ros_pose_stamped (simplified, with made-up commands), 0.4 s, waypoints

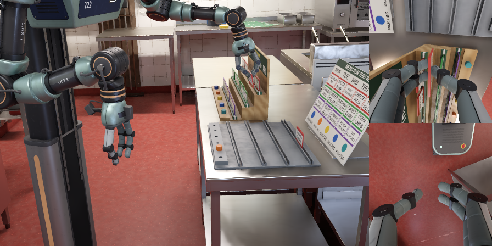R 277 -240 169, 0 0 -100, -2 100 0, 26, tips 0 -22 146, 12 21 147, -12 21 147. L 452 545 204, 23 10 -97, -91 -33 -26, 0, tips 0 8 146, 12 -9 146, -12 -8 146. Base. Camera 763 -1056 594, -33 88 -35, 94 34 -4
right_pose: {position: {x: 0.2766, y: -0.2400, z: 0.1692}, orientation: {x: 0.009, y: -1.000, z: -0.002, w: 0.001}}
right_gripper: {position: 0.0260}
right_thumb: {thumb_x: 0.0000, thumb_y: -0.0221, thumb_z: 0.1455}
right_index: {index_x: 0.0115, index_y: 0.0210, index_z: 0.1465}
right_middle: {middle_x: -0.0115, middle_y: 0.0210, middle_z: 0.1465}
left_pose: {position: {x: 0.4521, y: 0.5452, z: 0.2039}, orientation: {x: -0.814, y: 0.567, z: -0.066, w: 0.111}}
left_gripper: {position: 0.0000}
left_thumb: {thumb_x: 0.0000, thumb_y: 0.0076, thumb_z: 0.1457}
left_index: {index_x: 0.0115, index_y: -0.0095, index_z: 0.1458}
left_middle: {middle_x: -0.0115, middle_y: -0.0085, middle_z: 0.1464}
base: {forward: 0.0000, left: 0.0000, turn_left: 0.000}

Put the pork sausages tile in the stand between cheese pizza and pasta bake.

right_pose: {position: {x: 0.2766, y: -0.2402, z: 0.1691}, orientation: {x: 0.009, y: -1.000, z: -0.002, w: 0.001}}
right_gripper: {position: 0.0258}
right_thumb: {thumb_x: 0.0000, thumb_y: -0.0226, thumb_z: 0.1461}
right_index: {index_x: 0.0115, index_y: 0.0211, index_z: 0.1462}
right_middle: {middle_x: -0.0115, middle_y: 0.0211, middle_z: 0.1462}
left_pose: {position: {x: 0.4043, y: 0.6869, z: 0.1996}, orientation: {x: -0.813, y: 0.564, z: -0.062, w: 0.128}}
left_thumb: {thumb_x: 0.0000, thumb_y: -0.0030, thumb_z: 0.1408}
left_index: {index_x: 0.0115, index_y: -0.0033, index_z: 0.1432}
left_middle: {middle_x: -0.0115, middle_y: -0.0021, middle_z: 0.1438}
base: {forward: 0.0001, left: 0.0000, turn_left: 0.000}
